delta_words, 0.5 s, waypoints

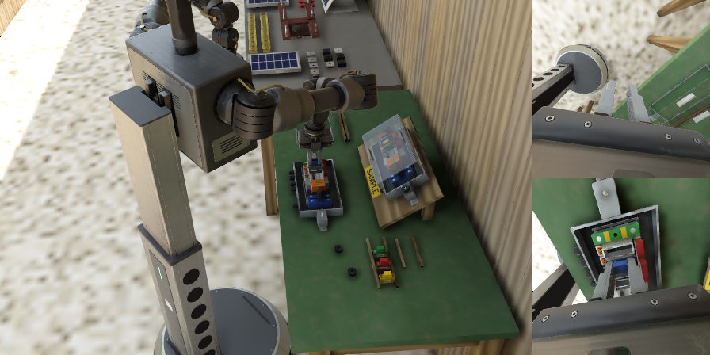R 105 1247 1555, 0 100 0, 100 0 4, 21. L -193 1100 1833, 0 100 0, 86 0 52, 20. Base. Camera 1329, -3 65 76, 100 5 0

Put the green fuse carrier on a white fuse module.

R up 7 tipaway 0 open 15 L away 1 B500500500
